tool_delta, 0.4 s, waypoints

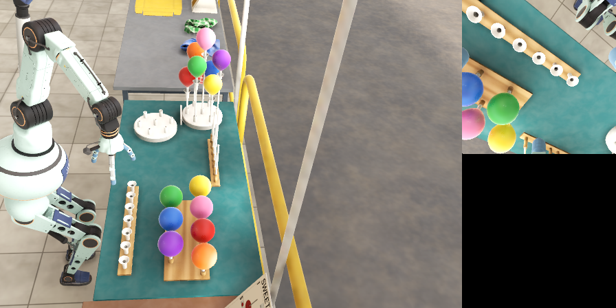R -341 1130 1214, 0 100 0, -19 0 98, 142, tips 0 -82 147, 71 41 147, -71 41 147. Base. Camera 1435, 5 65 76, 100 -8 0

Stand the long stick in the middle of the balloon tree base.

R500500500 B551564524
